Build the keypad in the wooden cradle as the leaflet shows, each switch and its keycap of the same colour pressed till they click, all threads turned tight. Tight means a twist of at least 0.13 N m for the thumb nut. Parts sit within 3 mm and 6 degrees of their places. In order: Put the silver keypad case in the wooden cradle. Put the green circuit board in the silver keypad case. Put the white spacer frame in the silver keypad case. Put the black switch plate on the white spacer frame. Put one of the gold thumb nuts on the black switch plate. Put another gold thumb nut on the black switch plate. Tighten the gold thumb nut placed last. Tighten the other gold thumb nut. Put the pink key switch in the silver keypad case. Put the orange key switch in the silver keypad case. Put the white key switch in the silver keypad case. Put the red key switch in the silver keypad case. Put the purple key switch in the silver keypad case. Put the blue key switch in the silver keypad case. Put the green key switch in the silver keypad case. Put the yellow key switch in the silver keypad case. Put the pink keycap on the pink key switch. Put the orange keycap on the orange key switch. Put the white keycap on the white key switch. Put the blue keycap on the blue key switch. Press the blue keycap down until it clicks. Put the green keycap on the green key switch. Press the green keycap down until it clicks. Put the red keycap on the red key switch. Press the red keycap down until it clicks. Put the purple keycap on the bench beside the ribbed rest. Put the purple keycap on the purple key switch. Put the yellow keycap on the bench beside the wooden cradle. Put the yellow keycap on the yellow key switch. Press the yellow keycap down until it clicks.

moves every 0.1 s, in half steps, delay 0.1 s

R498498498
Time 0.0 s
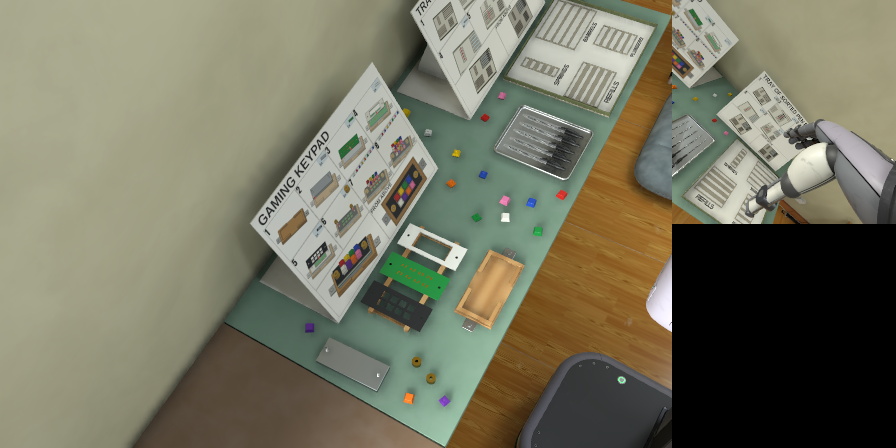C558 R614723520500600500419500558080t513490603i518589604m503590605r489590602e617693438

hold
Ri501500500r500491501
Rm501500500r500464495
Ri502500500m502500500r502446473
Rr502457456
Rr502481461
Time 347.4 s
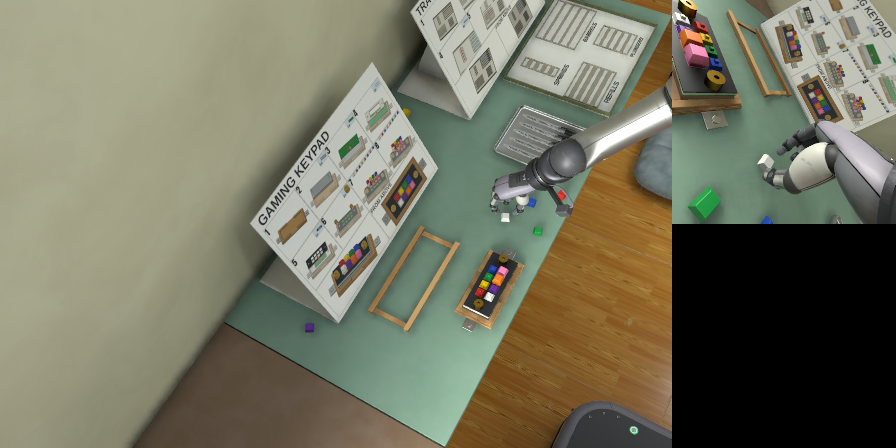C558 R557820451500600500401500515013t513521605i513557606m506537562r492534556e638730446

R501514496
R500508498
hold
hold
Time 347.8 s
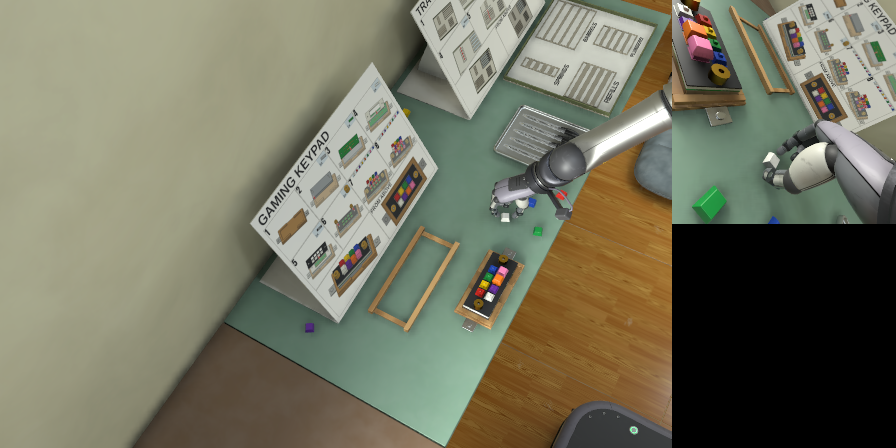C558 R557822451500600500401500515013t513521605i513557606m506537562r492534556e638732446

hold
Rt500505500i500495500
Rt500506500i500494500
Ri501493500
Rt500505500i501493500
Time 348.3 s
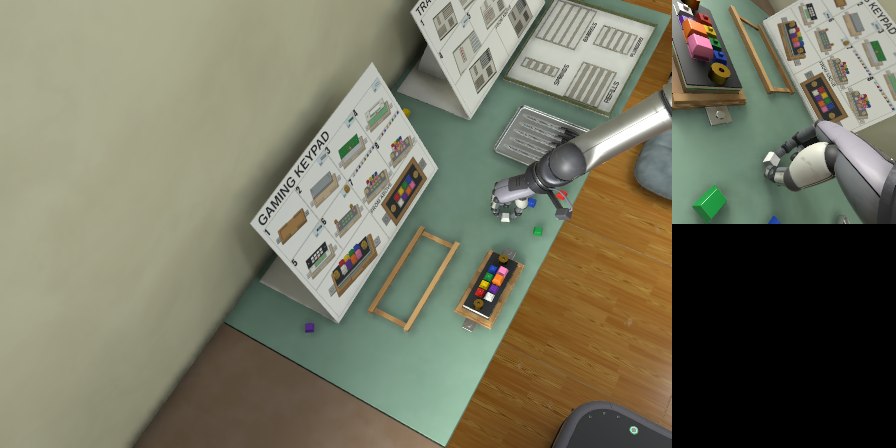C558 R557822451500600500401500515006t513526605i513553606m506537562r492534556e638732446

Ri501496500
Rt500505498i500495498r500500499
Rt501509497i501491496m500500497r500500497
hold
Rt501510497i502490497
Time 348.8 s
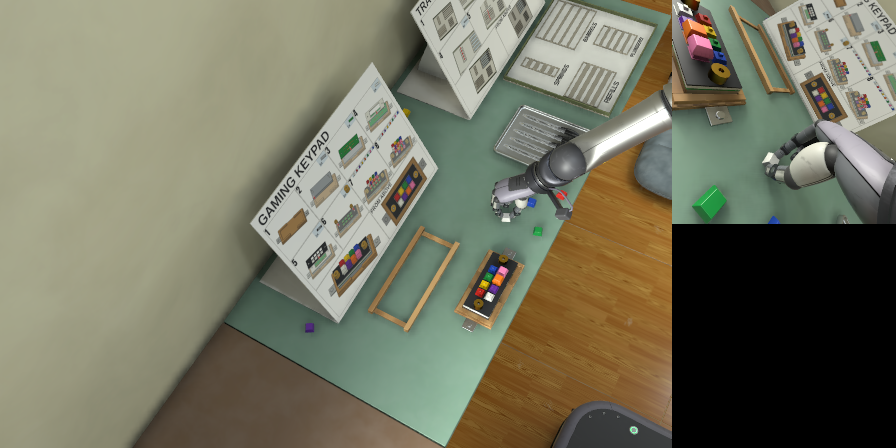C558 R557822451500600500401500515003t513527605i513550606m506537561r492534555e638732446

Rm500500497r500500498
Rr500500498
Rm500500497r500500498
hold
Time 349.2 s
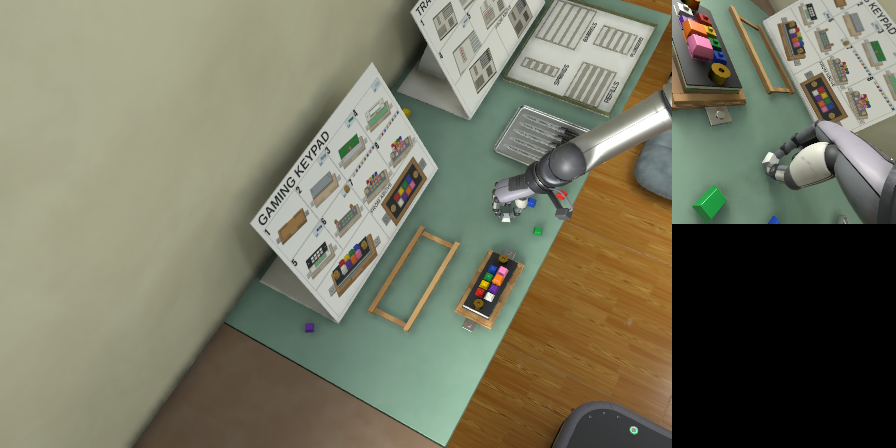C558 R557822451500600500401500515003t513528604i514549606m506537557r492534552e638732446

Rm500500498r500500498
R498496498
R498484498m500500498r500500498
R499466496
R497440483500508500500
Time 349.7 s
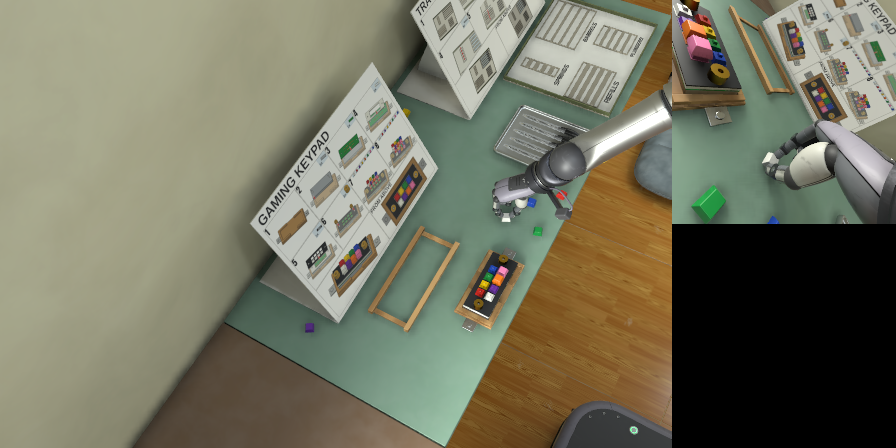C558 R557821451500600500401500515003t513528604i514549606m506537554r492534549e638730446

R492424466500516500500m500501499r500501499
R483432436500524500500
R473454410500526500500e483484493
R466476391500528500500e456494495
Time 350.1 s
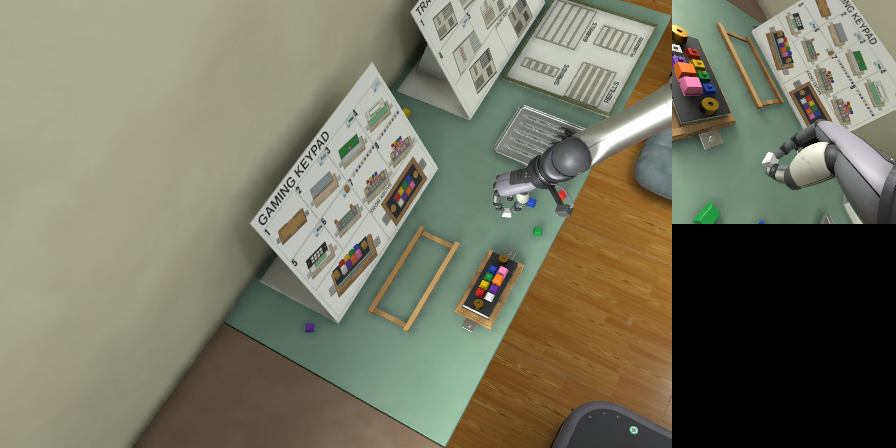C558 R555809444500600500403500525003t513528604i514549606m506538553r492535548e639725444

R463490384500528500500r500501499e433496490
R464496380500528500500e416494483
R466500380500526500500
R469500387500526502500
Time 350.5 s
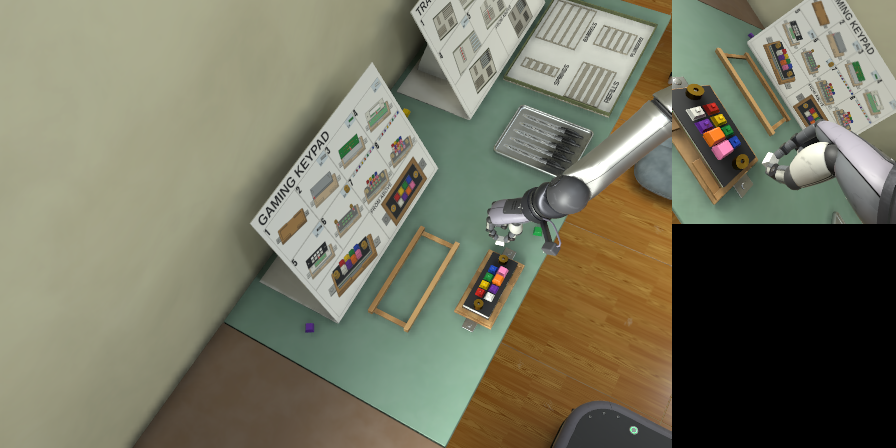C558 R549807426501600500408500539003t513528604i514549606m506538553r492536547e630724442

R471502398500522502500
R476508417498516502500
R481514434
R489518460500504500500
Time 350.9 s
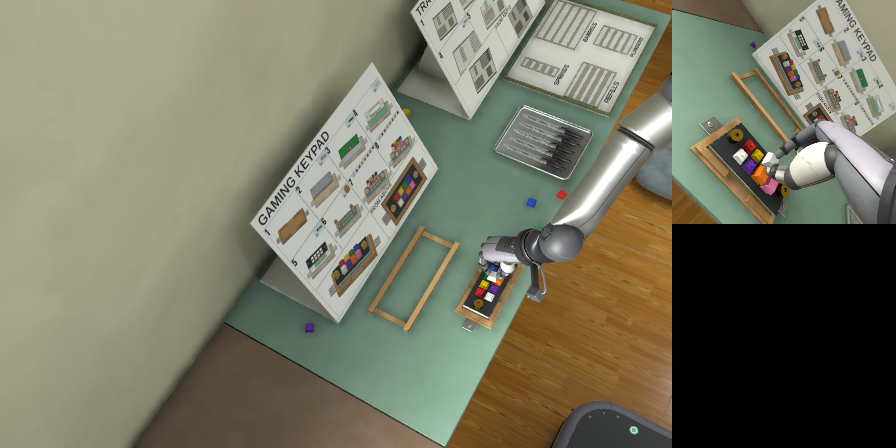C558 R543808407500600500415500552003t513528604i514549606m506538553r492536547e611723435

R494518477
R499514492
hold
Rt502509498
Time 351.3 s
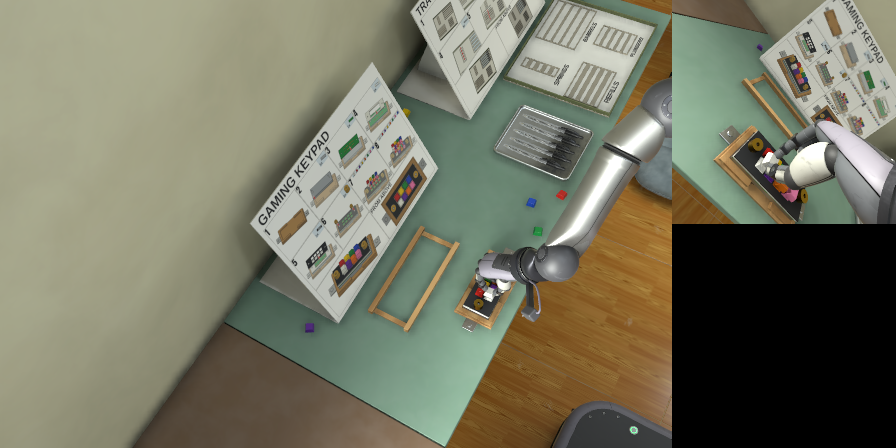C558 R542811403500600500415500553003t513528604i514549606m506538553r492536547e607724433

hold
hold
hold
hold
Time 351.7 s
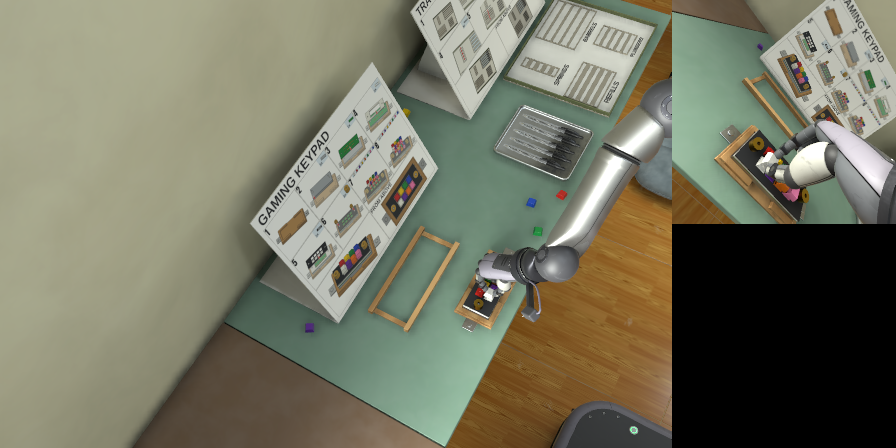C558 R542811403500600500415500553003t514527605i514549606m506538553r492536547e608724433

hold
R500500498500504500500
R500504498500506500500
R500506498500506500500
R500506498
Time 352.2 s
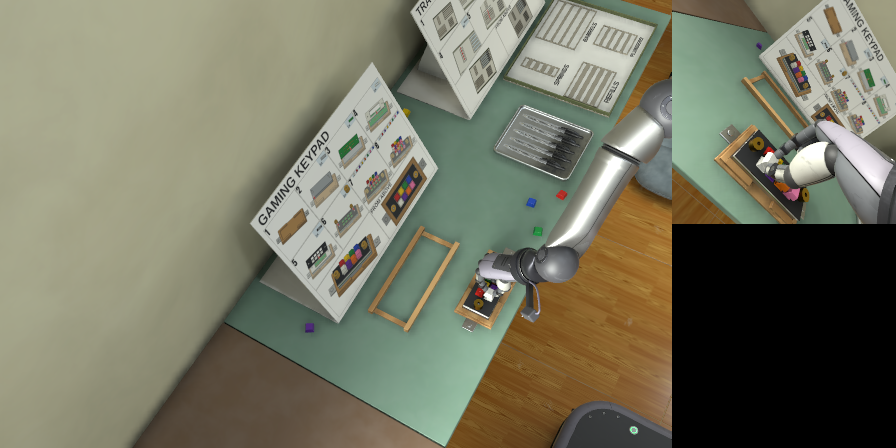C558 R542812403500600500416500554003t514527605i514549606m506538553r492536547e607724433

R500506498
R500506498
hold
hold
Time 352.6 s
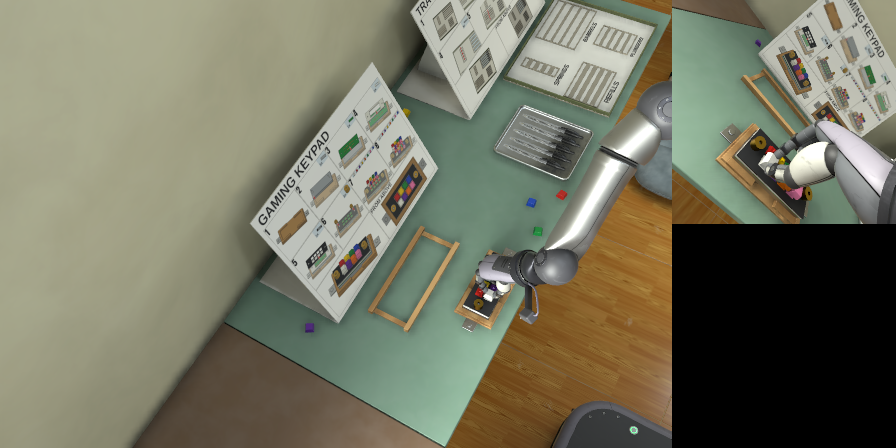C558 R542813403500600500417500555003t514527605i514549606m506538553r492536547e606725433

hold
R500504498
R500508498
R500510498
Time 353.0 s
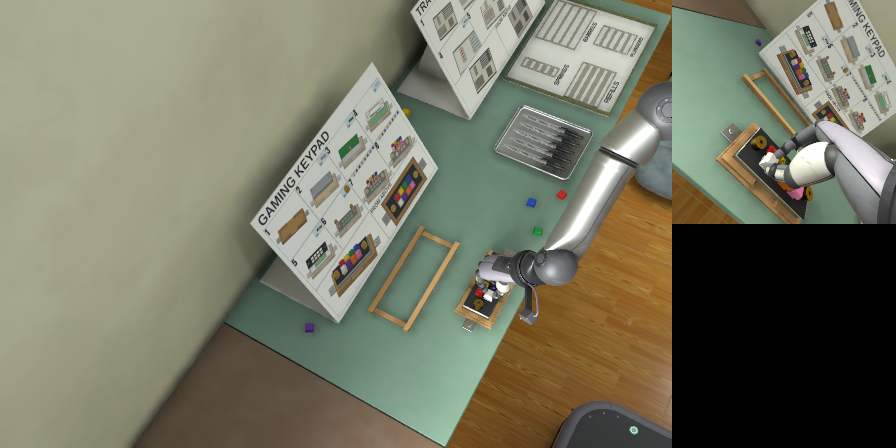C558 R542813403500600500417500555003t514527605i514549606m506538553r492536547e606725433

R500512498
R500512498
R500514498
hold
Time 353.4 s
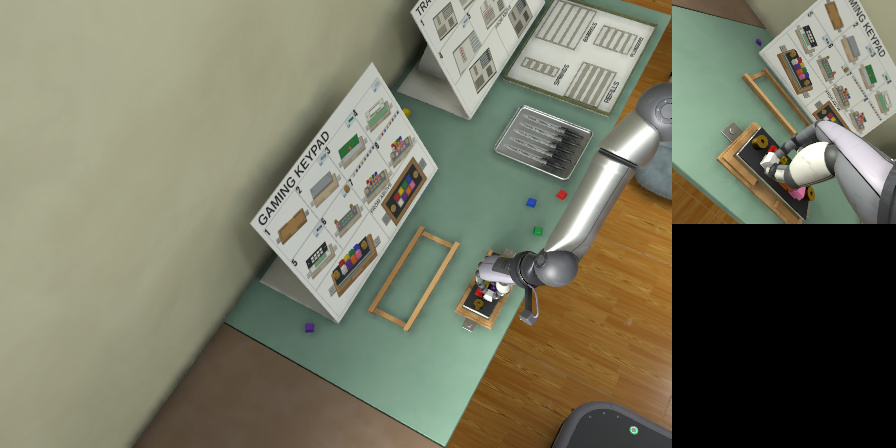C558 R542814403499600500417499555004t513527605i514549606m506538553r492536547e606726433

hold
R500506498t501508498i500493498
R500498498t500503499i500498499
R500490498t500499500i500501500
R500480500t500497500i500502500e511492504
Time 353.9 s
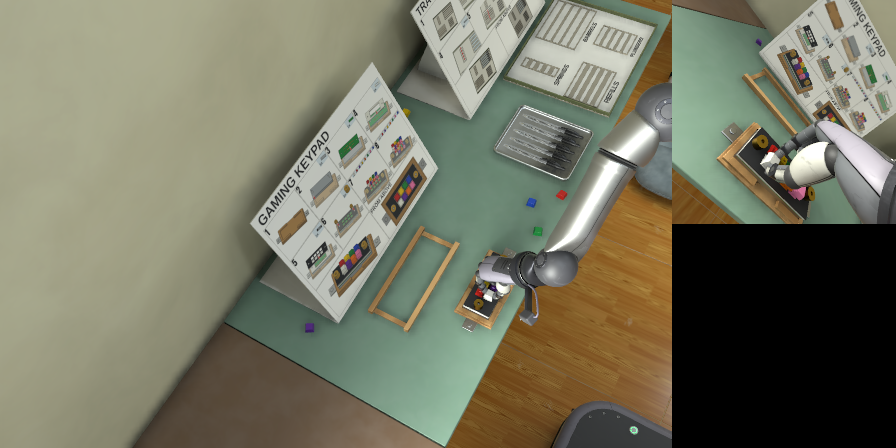C558 R542814403500600500417500555004t513527605i513550606m506538553r492536547e606726433

R505472509t500496500i500503500
R512466522t500495500i500505500m500500501r500500501
R529474554500498500500i500505500m500498503r500499504
R543482582500494500500t500498500m500497504r500498505
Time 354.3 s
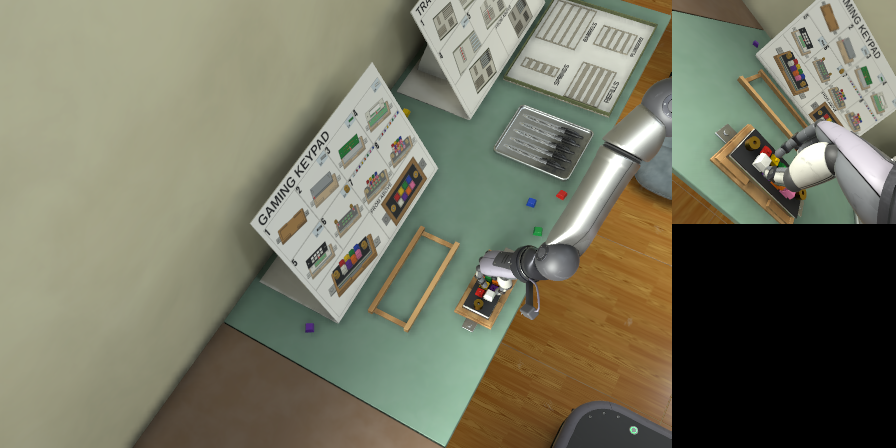C558 R543810405500600500417500555010t513523605i513553606m506538553r492536547e609724434

R555492605500492500500m500500505r500498506e614508548
R560496614500492500500t500501500m500500505e624516546
R561498618500492500500m500501505r500500503e626522536
R561498618500490498500m500500502r500500502e624524525
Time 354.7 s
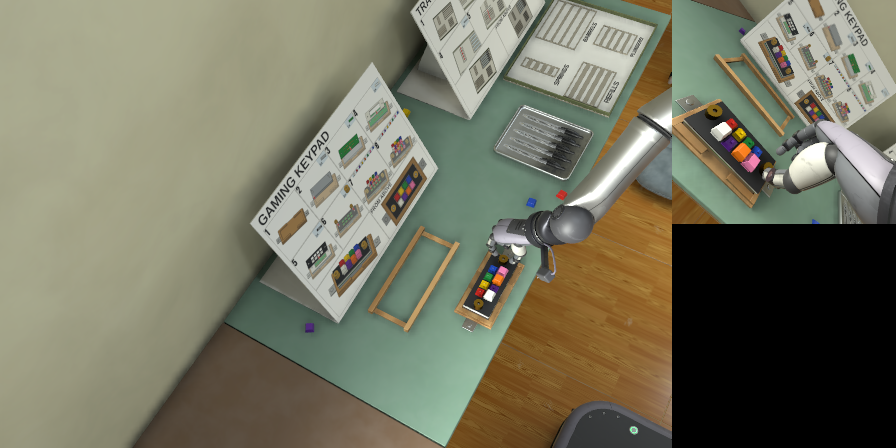C558 R553808424500600500414500552012t513522605i513557606m506536560r492534554e633725443

R561498618500490498500i499500500m499500502
R559500616502490500500
R556508611502492500500
R552518600502492500500e569532500
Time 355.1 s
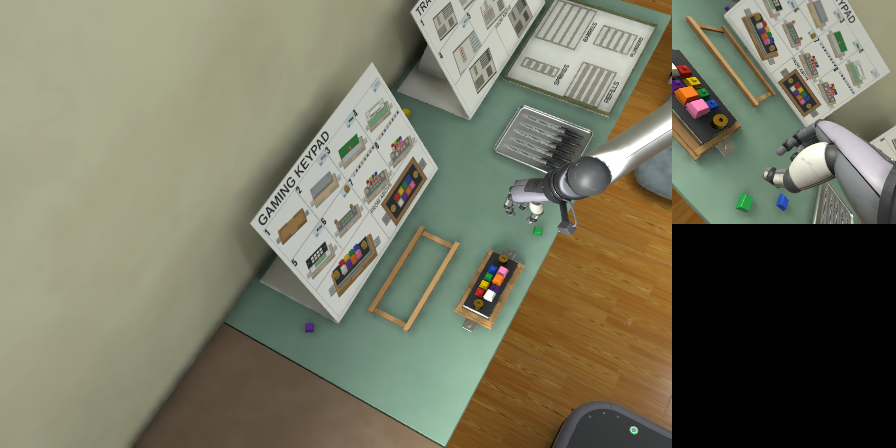C558 R564808445500600500411500546012t513522605i513557606m505536562r492534555e652730445

R540534576e538532502
R526546549e513530506
R512546524500498498500e499522508
R505534509e491518507
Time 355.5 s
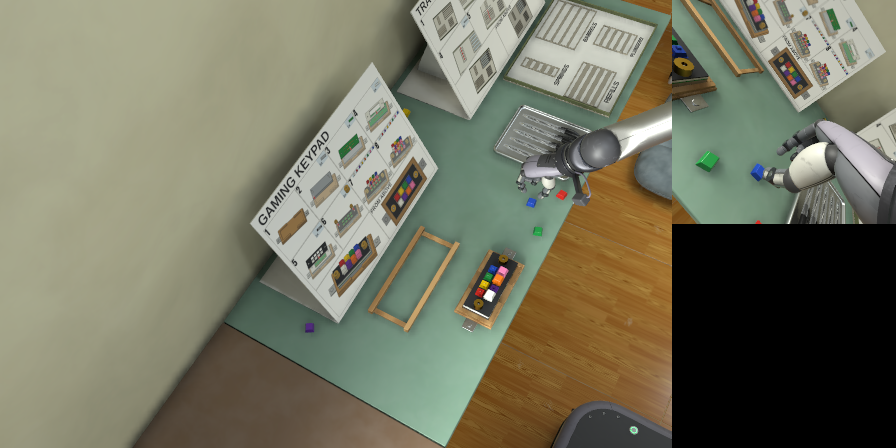C558 R570813458500600500410500544012t513522605i512557606m505536562r492534555e657733445

R500518500e495510503
Re498504502
hold
R500500498
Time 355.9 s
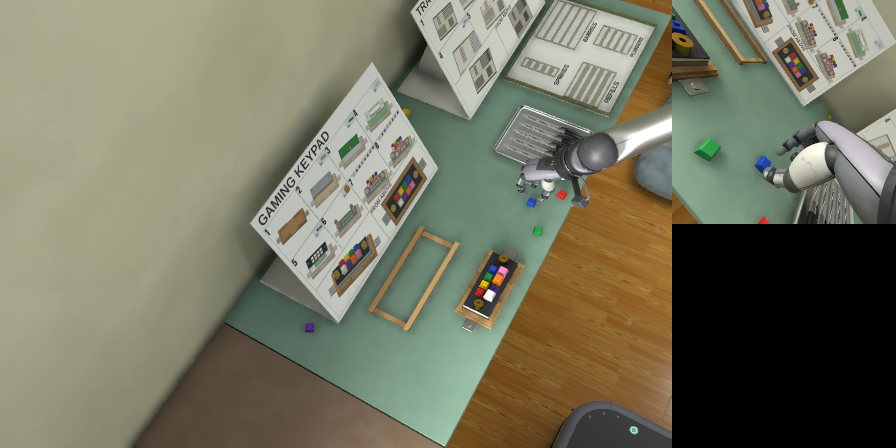C558 R571818459500600500410500543012t513522605i512557606m505536562r492534555e656736446

hold
hold
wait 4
R500504498
R500512498
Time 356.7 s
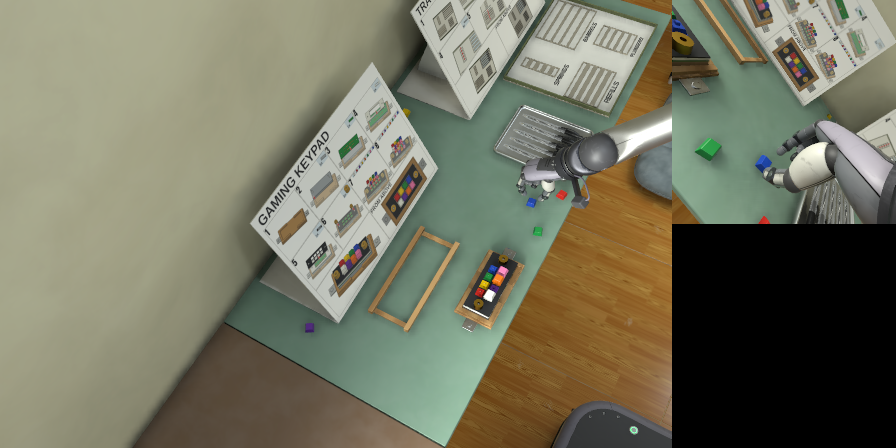C558 R571818459500600500410500543012t513522605i512557606m505536562r492534555e656736446

R500518498
R500518498
R500514498
hold
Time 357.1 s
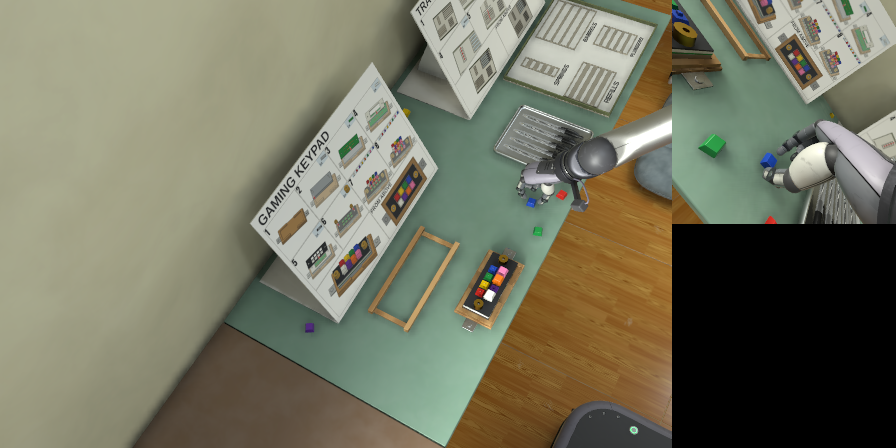C558 R571821459500600500410500543012t513522605i512557606m505536562r492534555e656737447

hold
R498500498
hold
hold
hold
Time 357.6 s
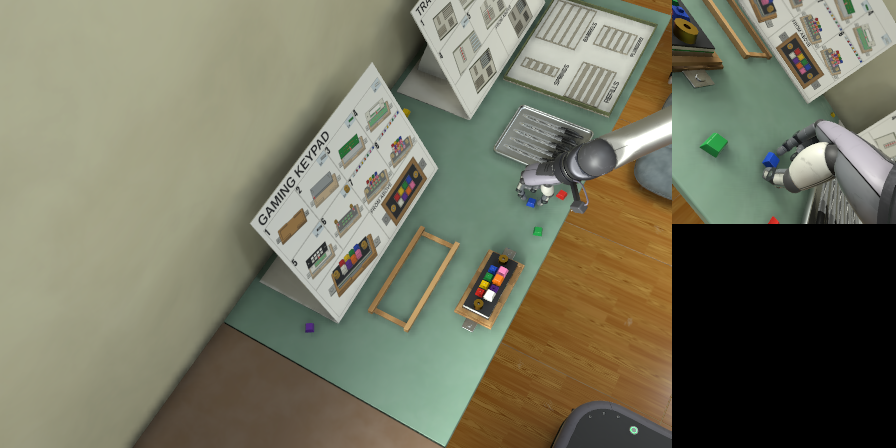C558 R571822459500600500410500543012t513522605i512557606m505536562r492534555e655737447

Rt500506500i501493500
hold
Rt500506500i501492500
Rt499506499i500493499
Rt500504498
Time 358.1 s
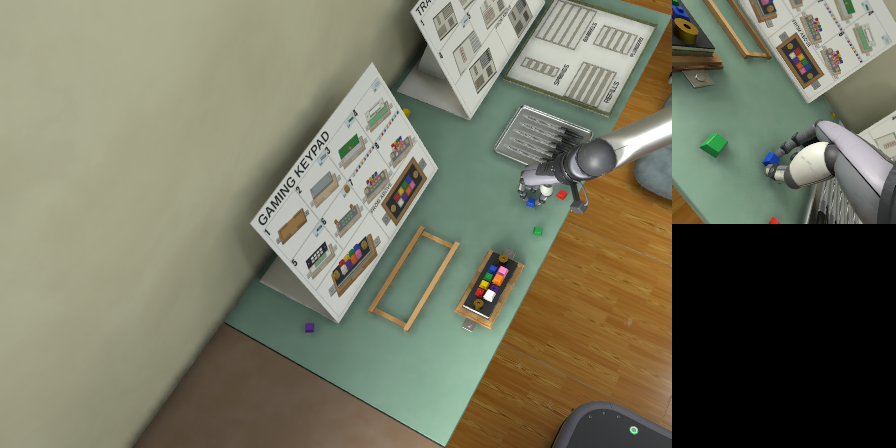C558 R571822459500600500410500543004t513527605i513552606m505536562r492534555e655737447

Rt500509497i501491497m500500498r500500498
Rt501510497i502490496m501500497
Rt501511497i502490496r500500497
Rm500500497
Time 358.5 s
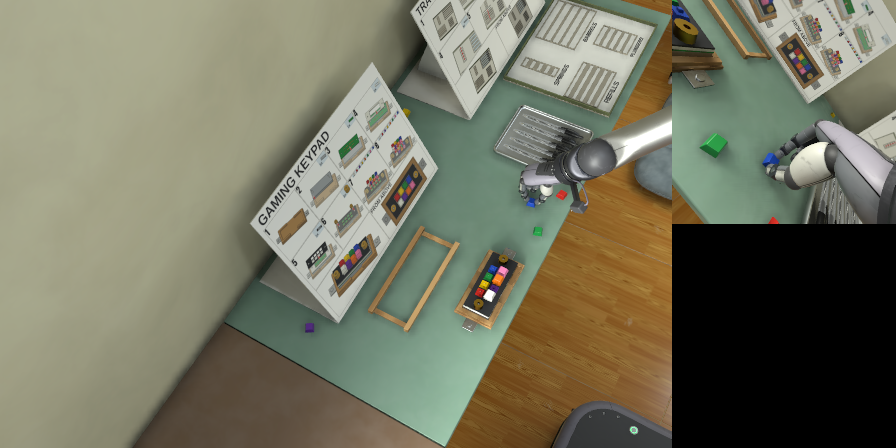C558 R571822459500600500410500543003t512527605i513549606m505536561r492534554e655737447

Rm500500497r500500498
Rr500500498
Rm500500497r500500498
R500488498
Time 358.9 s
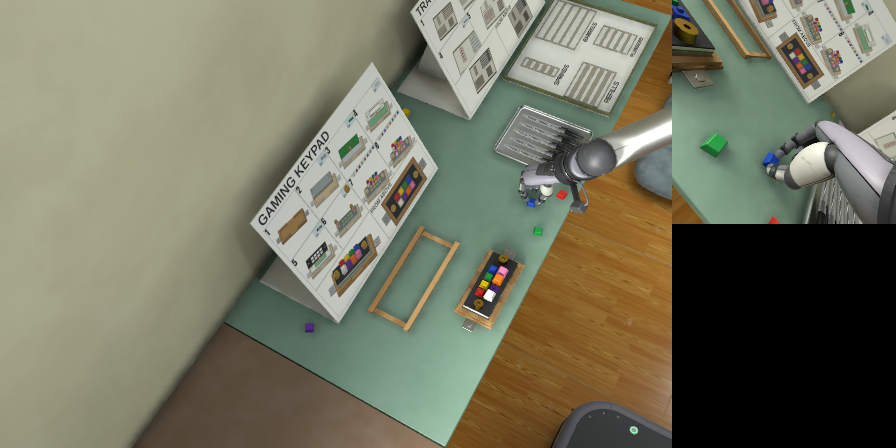C558 R571822459500600500410500543002t513528605i514549606m506536557r492534551e655737447

R500470498m500500497r500500498
R492446486499502496500
R479422468495504491500
R461424443494506487500t502510497m500501499r500501499
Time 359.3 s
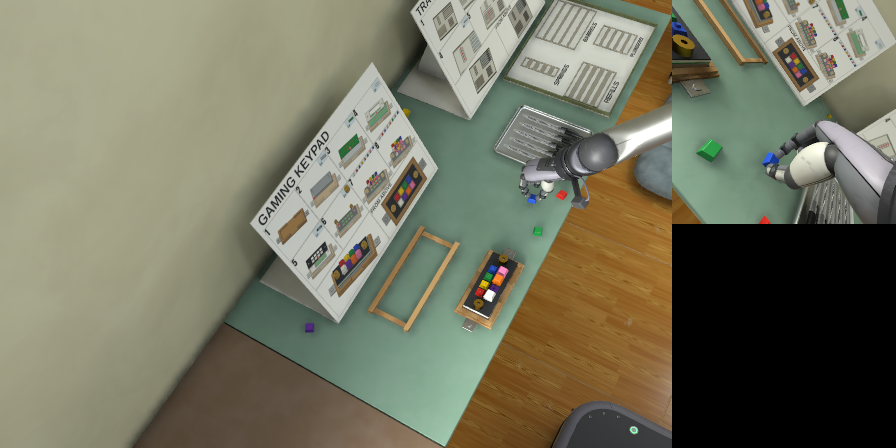C558 R571816458501600499410502544002t512528605i514549606m506536554r492534549e656735446

R444446415493508485500e423438485
R431476395493508485500e395450484
R425492384491508484500m500501499r500501499e378458477
R425500384491508484500e376466469
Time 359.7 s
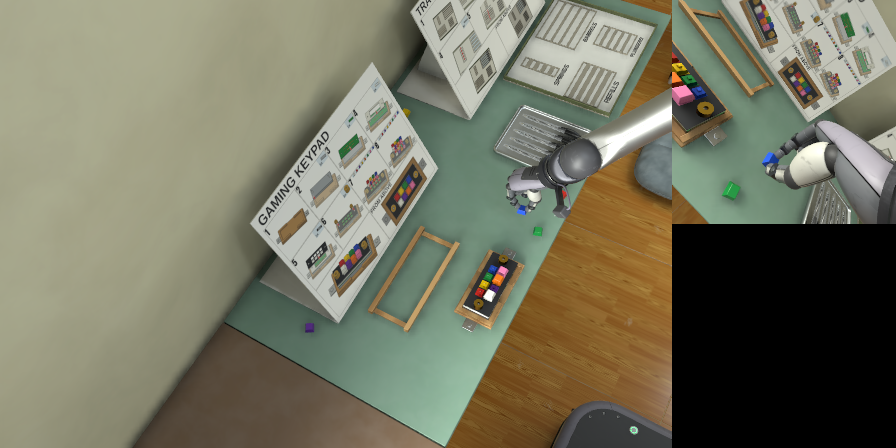C558 R559807441511599494413513548003t513528605i514549605m506538553r492535548e639722442

R428500386492508486500e380476463
R436504398494508489500
R448510414495506493500
R464518439
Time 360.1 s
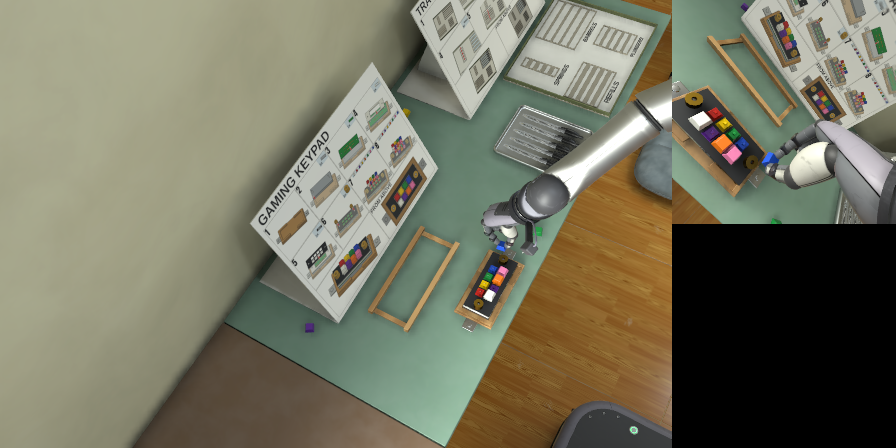C558 R548808423519598489417522551003t513528605i514549605m506538553r492536547e619718436

R480522464
R491518484498500500500
R497510493
hold
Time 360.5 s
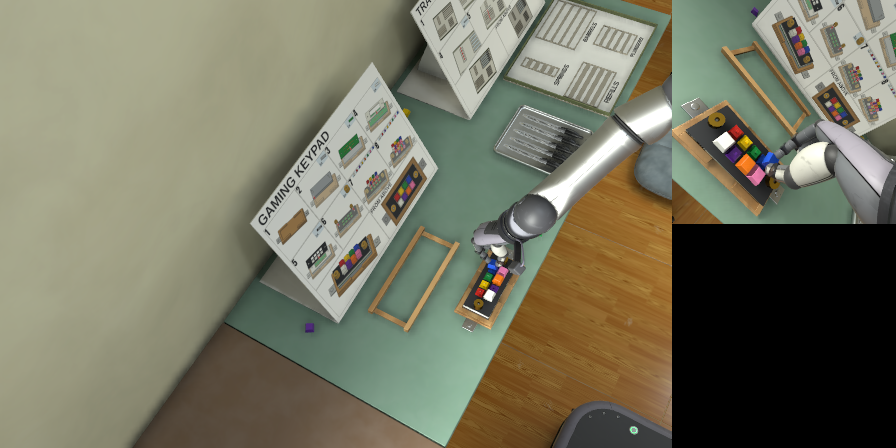C558 R545812418519597488417523552003t513528605i514549605m506538553r492536547e614720434

hold
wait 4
R500498498500508500500
R502498498500514500500
R502500498502514500500
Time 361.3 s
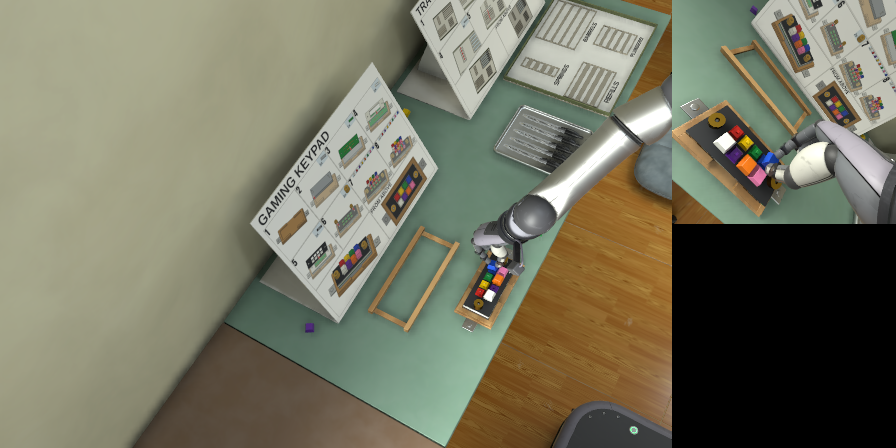C558 R545812418519597487419523553003t513528605i514549605m506538553r492536547e614720434

R500504498
hold
R500502498500500500500
R500500498
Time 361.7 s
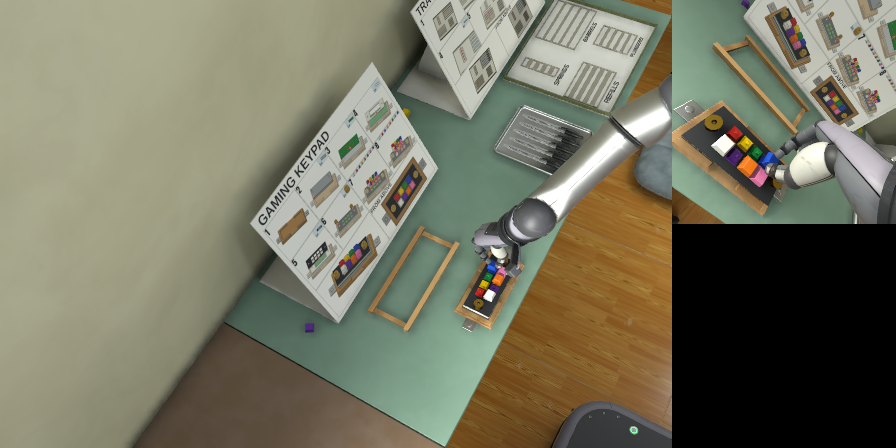C558 R545812418518597487421522558003t513528605i514549605m506538553r492536547e613719434

hold
hold
Rt501505499i501495499
Rt500501500i500499500
Rt500498500i500501500
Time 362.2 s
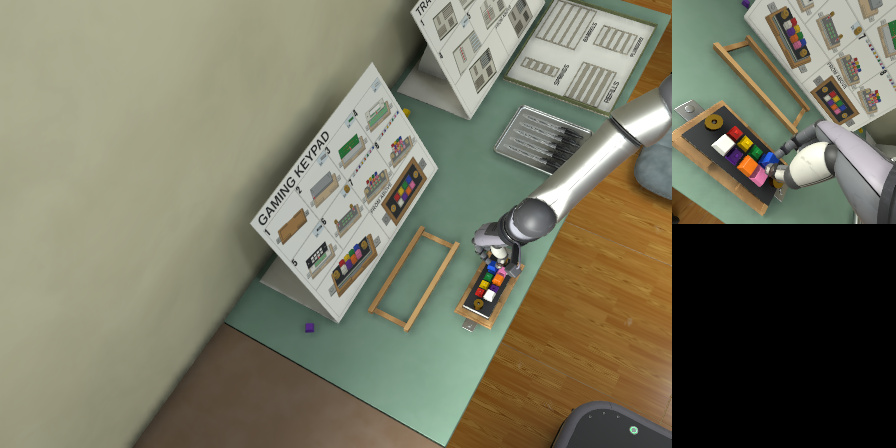C558 R545812418518597487421522557004t513527605i514550606m506538553r492536547e613720434

Rt500497500i500502500
Rt500496500i500504500
hold
Rt500499500m500500502r500499503
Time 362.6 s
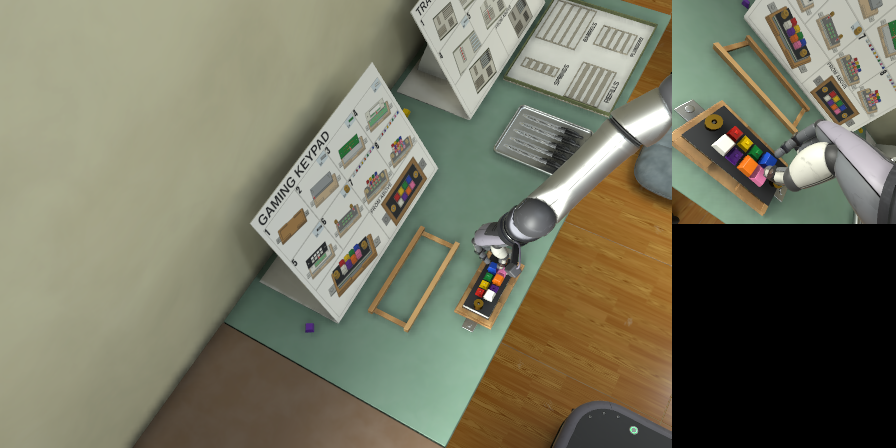C558 R545812418518597487421522557010t513523605i514554606m506538553r492536547e613720434

R500498498i499501499m500498506r500499504
Rm500498506r500498505
Rm500500504r500499505
R500496498m500501503
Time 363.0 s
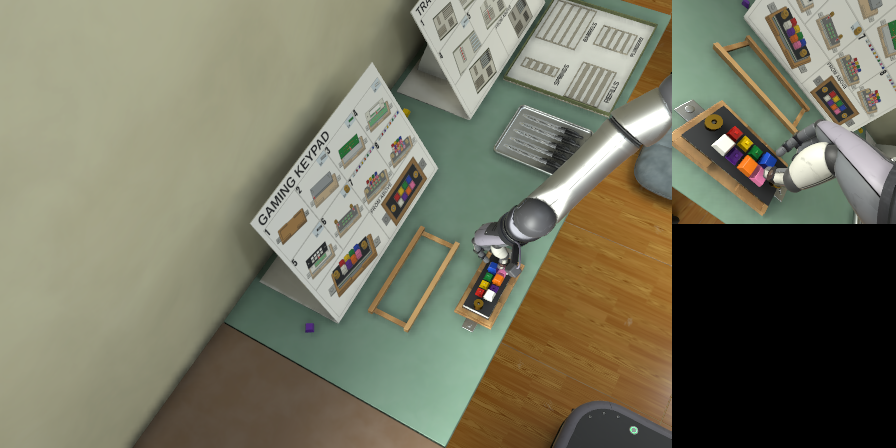C558 R545812418518597487421522557010t513523605i513555605m506536558r492534553e613719434

Rm500501503
R498494498m500500502r500500501
R496492499m500500502
R491492505r500500501
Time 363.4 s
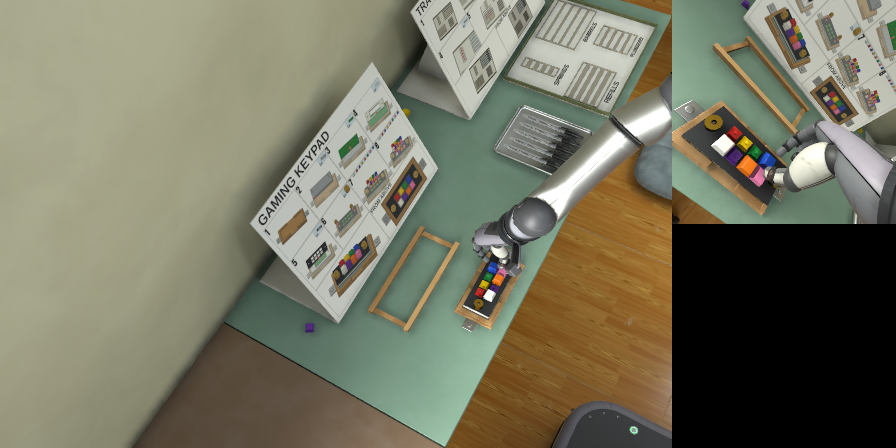C558 R545812418518597487421522557010t513523605i513555605m506537561r492534555e613719434

R482494509
R480498511
hold
hold
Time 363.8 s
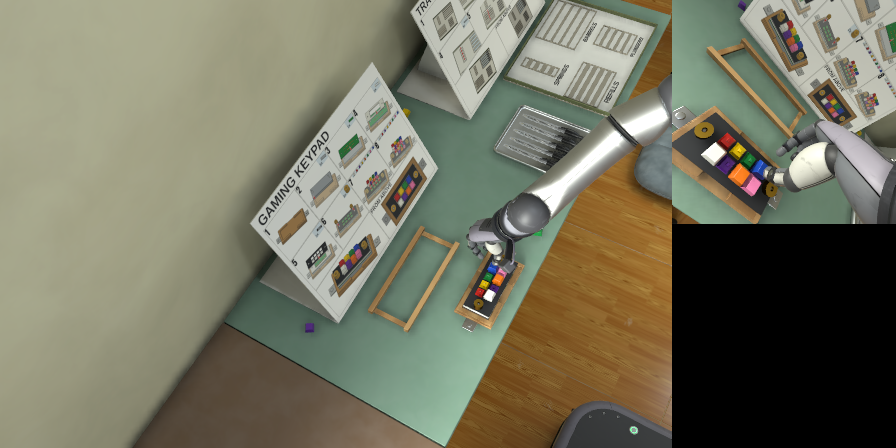C558 R542811420518597487421523557010t513523605i513555605m506537562r492534556e612720434

hold
hold
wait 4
R500506498
R500512498
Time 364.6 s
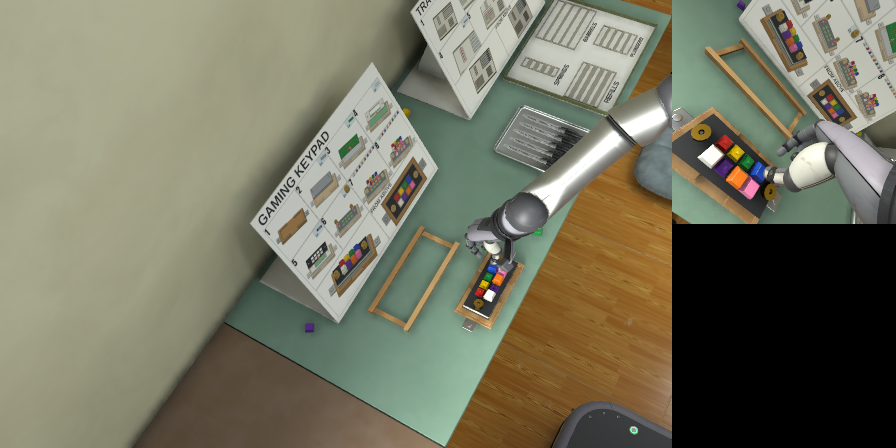C558 R542811420518597487421522557010t513523605i513555605m506537562r492534556e612720434

R500516498
R498516498
R500512498
R500514500t500502499
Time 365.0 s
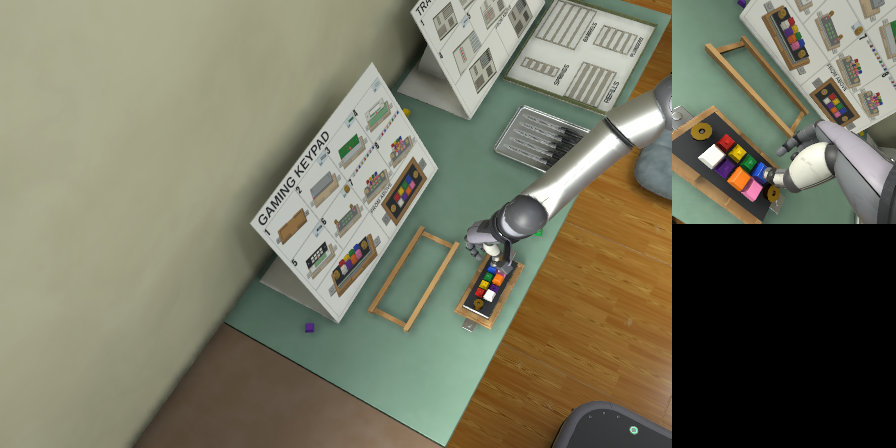C558 R542813420518597487421522557011t512522605i513555605m506537562r492534556e611721434

hold
hold
Rt500504499
hold
Rt501505500
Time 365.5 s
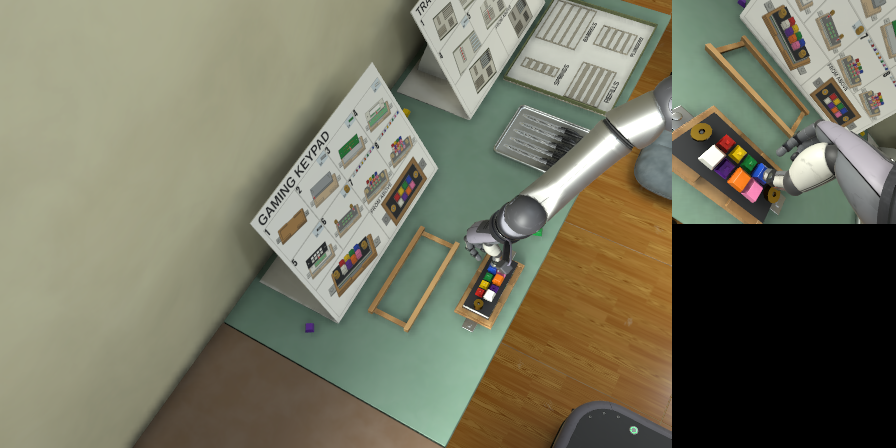C558 R542813420518597486421523557012t512521604i513555605m506537562r492534556e610721434

Rt501506500
R502514498
hold
R500516500t501506499
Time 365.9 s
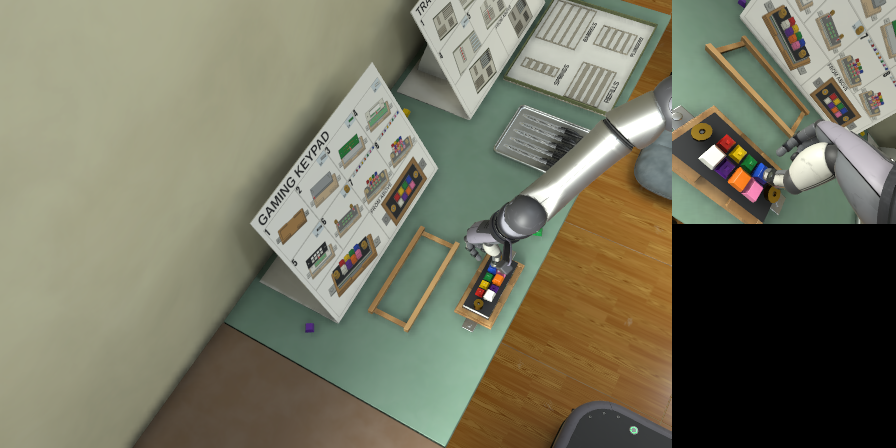C558 R542813420518597486421523557011t512522605i513555605m506537562r492534556e610721434

R500518500t501507499
hold
hold
R502510500t502506499i500502500
R502502500
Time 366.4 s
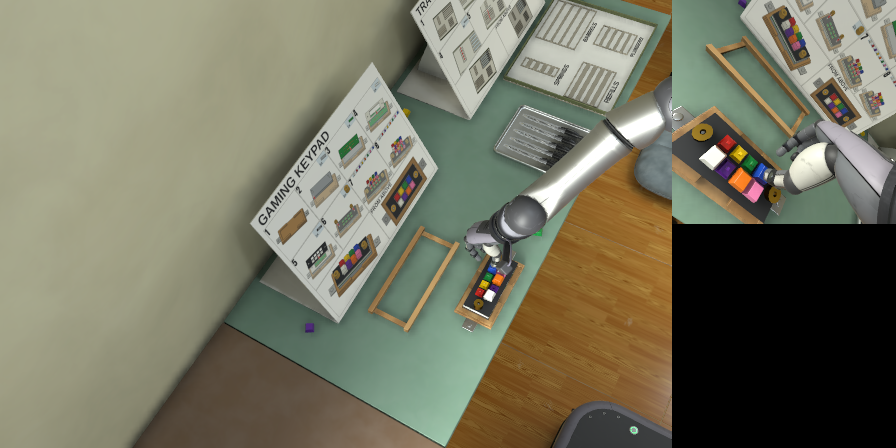C558 R542813420518597486421523557012t512521605i513555605m506537562r492534556e610721434

R502488500
R502476502t502506499
R511470508502498502500t501503499
R526472517503494505500t500497500
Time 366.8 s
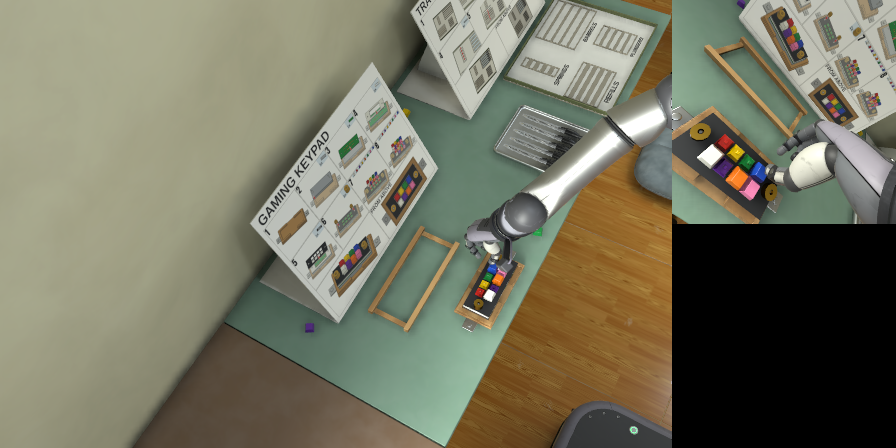C558 R542811421518597487421523557007t514527604i513557605m506537562r492534556e611720434

R553480533507484507500t499495501
R574488551508474512500
R593494563509466516500
R600498568509464520500
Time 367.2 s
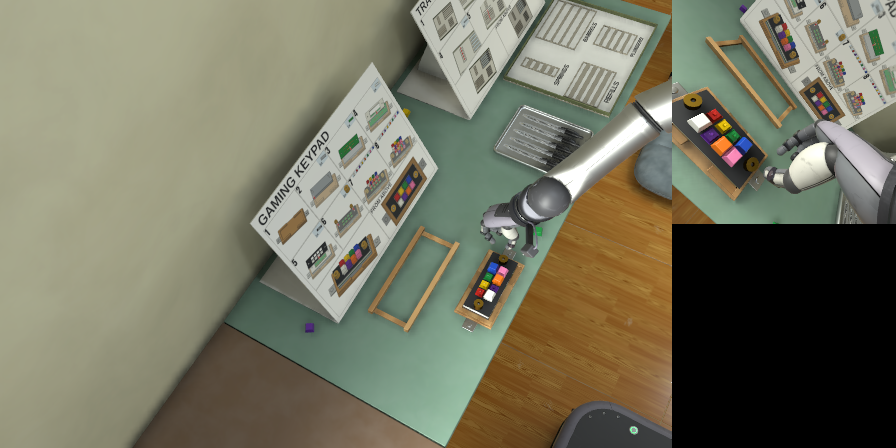C558 R554808429513599493413515547011t513523605i513557605m506537562r492534556e629719439

R599508564509464520500e660550536
R588520556507466517500e646562523
R565536537506474513500
R539548521503482509500
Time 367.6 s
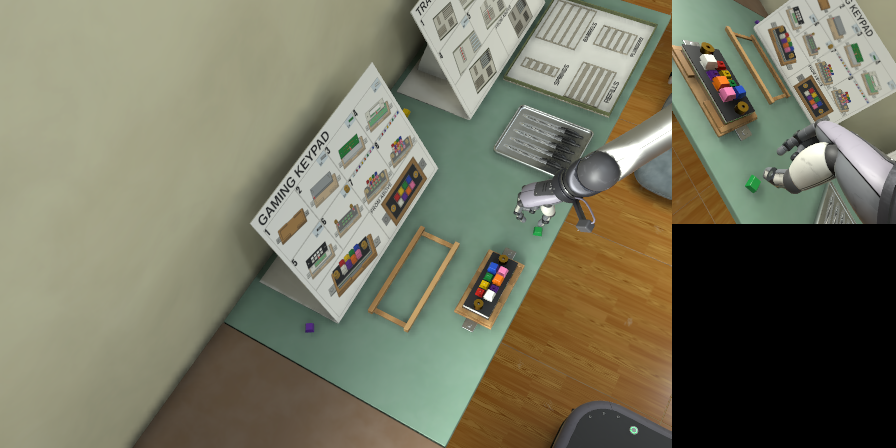C558 R569811440502600499404502528012t513523605i513557605m506537562r492534556e654728444

R517544509501490504500
R505534505
R502518502
hold
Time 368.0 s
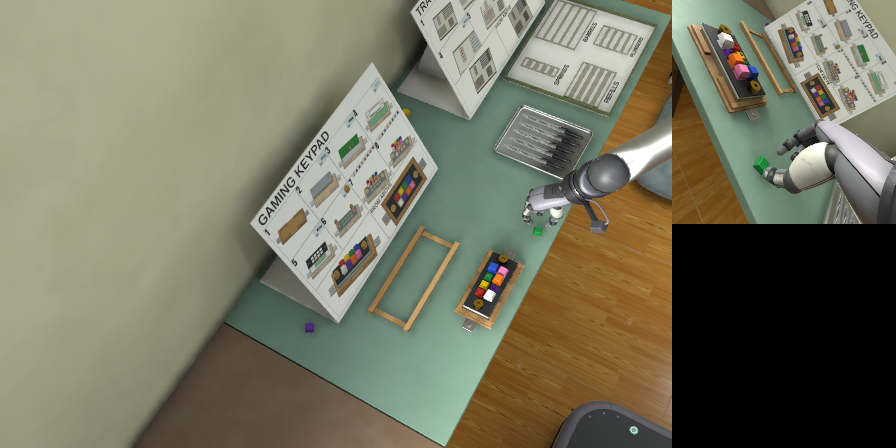C558 R572817442500600500403500524012t513523605i513557605m506537562r492534556e657733445

R500502498
hold
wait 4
R499506496
R501512496500498500500
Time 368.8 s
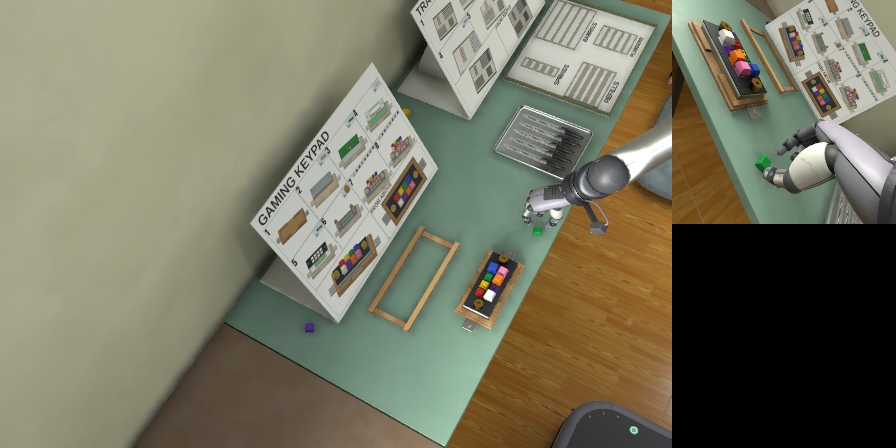C558 R572818442500600500403500524012t513523605i513557605m506537562r492534556e657734446

R501518496
R500516498
R498514498
R498508498
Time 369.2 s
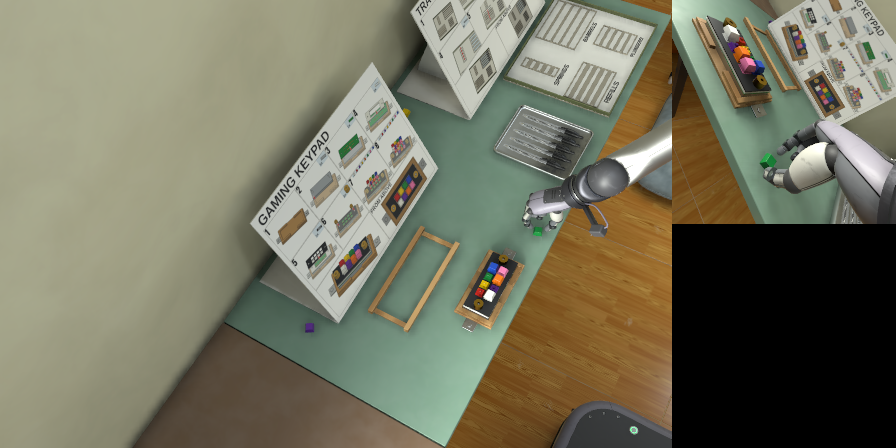C558 R572821441500600500403500523012t513523605i513557605m506537562r492534556e656735446

hold
hold
hold
Rt500506500i500496500
hold
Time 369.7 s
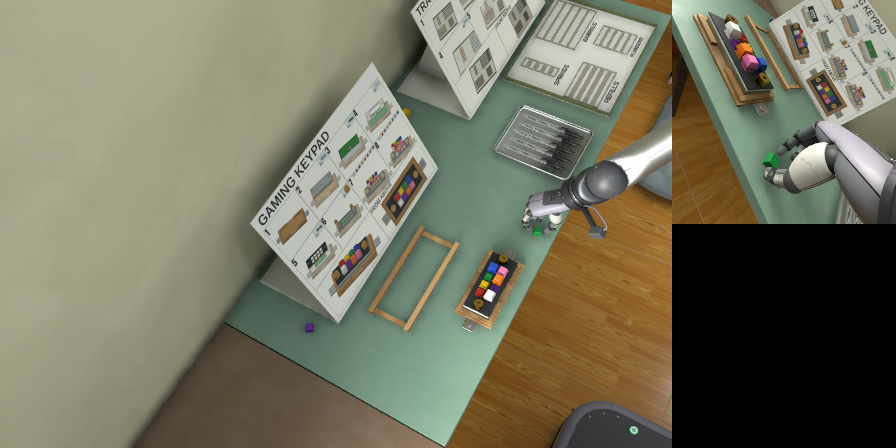C558 R572822441500600500403500523010t513523605i513556605m506537562r492534556e656736447

Ri500496500
Rt499505500i500496500
Rt499505500i500496500
Rt500501500i500499500
